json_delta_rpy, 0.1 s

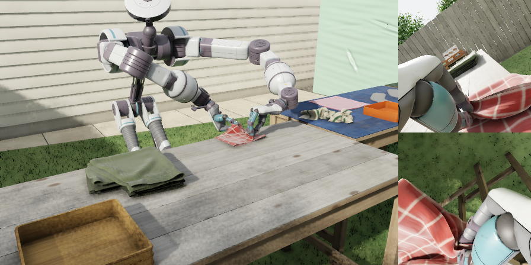R 657 215 820, 94 34 -5, -16 30 -94, 0, tips 17 41 151, 29 54 152, 6 56 152. L 806 193 840, 2 -50 -86, -3 86 -51, 0, tips 20 -48 153, 29 -66 156, 6 -65 153. Base. Camera 2004 -803 1383, -81 48 -33, 52 86 -2

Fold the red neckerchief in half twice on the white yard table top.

{"left": {"position": {"x": 0.0, "y": 0.1, "z": 0.6}, "grip": 0.24, "thumb": {"thumb_x": 0.3, "thumb_y": 4.8, "thumb_z": 0.2}, "index": {"index_x": 0.4, "index_y": -5.1, "index_z": 0.1}, "middle": {"middle_x": 0.0, "middle_y": -5.8, "middle_z": 0.8}}}
